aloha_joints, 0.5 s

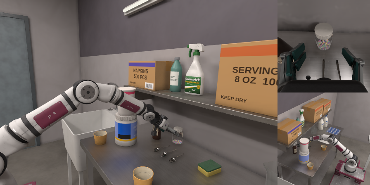R joints 91 53 -6 67 38 13 -38, 250 -845 997, 3 -77 -64, -100 -3 0, 98. Torso joints 386. Camera -403 -131 1408, 80 -57 -17, -58 -82 2
[1.585, 0.919, -0.100, 1.166, 0.667, 0.225, -0.659, 0.82, 0.386]

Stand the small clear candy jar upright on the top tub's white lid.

[1.672, 1.186, 0.092, 0.844, 0.657, 0.078, -0.776, 0.70, 0.386]
